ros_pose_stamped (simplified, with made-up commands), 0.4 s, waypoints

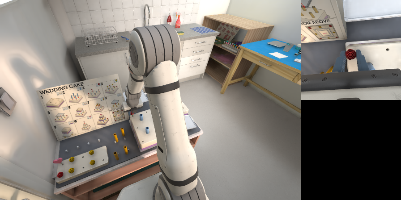R 550 35 116, 27 5 -96, 3 -100 -4, 24. Base. Camera 1 120 744, 68 -26 -69, -36 -93 0
pose: {position: {x: 0.5503, y: 0.0347, z: 0.1156}, orientation: {x: -0.990, y: -0.012, z: -0.137, w: 0.024}}
gripper: {position: 0.0242}
base: {forward: 0.0000, left: 0.0000, turn_left: 0.000}

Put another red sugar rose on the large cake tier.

pose: {position: {x: 0.5500, y: 0.0355, z: 0.0993}, orientation: {x: -0.990, y: -0.012, z: -0.139, w: 0.024}}
gripper: {position: 0.0206}
